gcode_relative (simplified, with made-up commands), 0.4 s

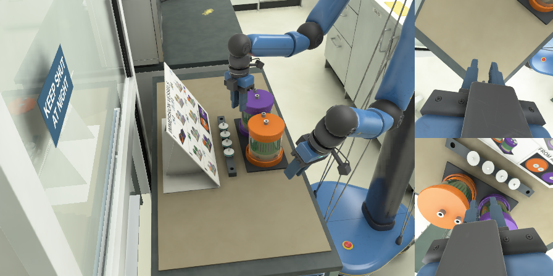R 581 63 191, 2 8 -100, 64 -77 -5, 25. L 488 436 219, 38 -20 -90, -84 -48 -24, 25. Base. Camera 765 1216 1026, -4 -77 -64, -99 10 -5

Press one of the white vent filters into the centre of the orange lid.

T1 G91 G1 X28.5 Y-18.9 Z-33.6 A0.9 B-2.3 C16.2 S24.8
